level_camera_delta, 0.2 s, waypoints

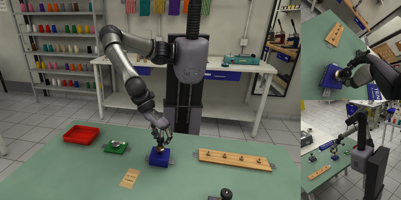R 36 399 540, 0 100 0, 79 0 -61, 34, tips 12 16 105, 19 63 106, 5 63 105, -8 34 55. Base. Camera 501, 0 42 91, 100 0 0

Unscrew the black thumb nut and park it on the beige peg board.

R500501500500501500499t500500500i500500500m500500500r500500500 B500500500
